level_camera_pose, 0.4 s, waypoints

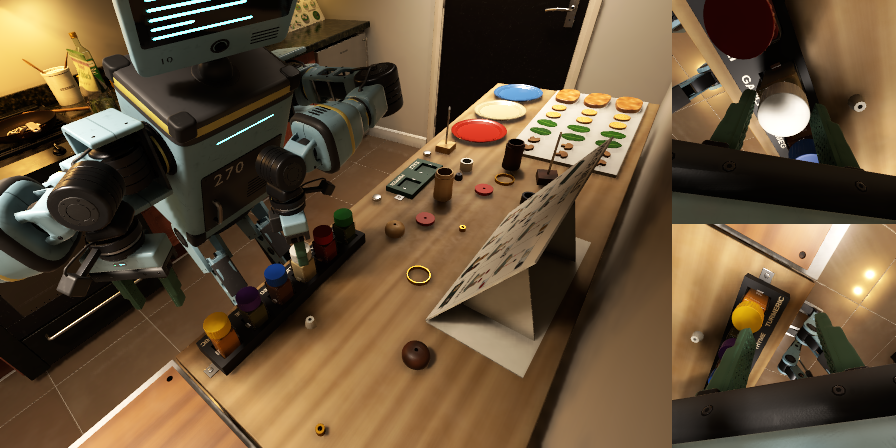R -339 439 376, 0 100 0, -100 0 0, 58. L -134 536 567, 0 100 -1, 25 -1 -97, 53. Base. Camera 1479, -7 64 77, 99 10 0
R415610344500600500400500500058 L466634392500600499525499403053 B500500500

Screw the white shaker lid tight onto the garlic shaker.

L466634392500600500527500404040
